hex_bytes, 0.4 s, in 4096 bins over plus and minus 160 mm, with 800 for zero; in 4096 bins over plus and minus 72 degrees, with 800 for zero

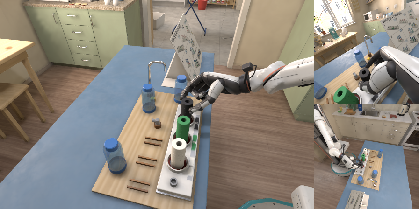R 110 468 538, -74 62 -26, -34 -1 94, 34, tips 21 28 177, 21 104 178, 9 62 105, -14 57 93, -30 56 82. Base. Camera 606, -1 66 75, 100 2 0

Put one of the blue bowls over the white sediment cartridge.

8A57E875D80A7F97F7B1E7FF7C48008008488008008008008008008007FC7F980D800800800
